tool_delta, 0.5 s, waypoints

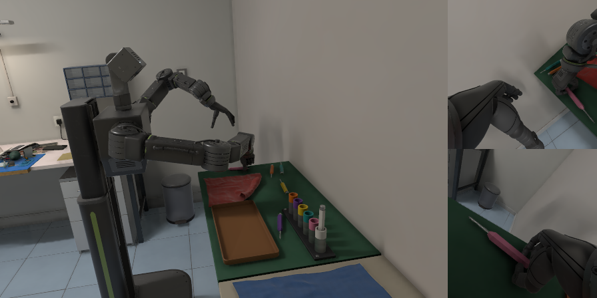R 59 566 1331, 0 100 0, 11 0 99, 5, tips 14 25 91, 15 49 91, 6 37 54, -8 34 49, -18 33 44. L -31 369 1433, 0 100 0, -99 0 -15, 81, tips 13 10 103, 18 -89 104, 3 -90 105, -11 -90 102, -24 -88 86. Base. Camera 564, -2 32 95, 100 7 0

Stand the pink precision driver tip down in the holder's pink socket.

R487468459501490493495t501504498i501495498m500500499r499501499l500501499 L500500500500500500500 B500500500
